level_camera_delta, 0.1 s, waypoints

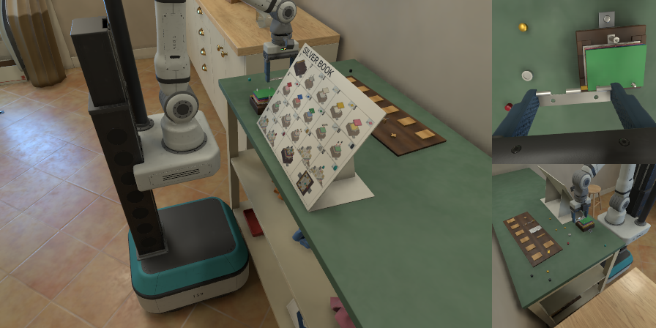R 117 552 1140, 1 100 -3, -95 0 -31, 80. Base. Camera 1506, 0 64 77, 100 1 0

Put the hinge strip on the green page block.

R446508490503500501491
